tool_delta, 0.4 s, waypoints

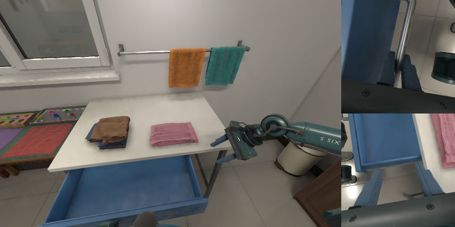R 176 425 318, -60 79 13, -14 -26 95, 56. L -163 646 124, 31 86 40, 14 38 -91, 12. Base. Camera 1338, 0 60 80, 100 0 0

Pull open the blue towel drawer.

R500500500 L501511501498500500488 B500500500
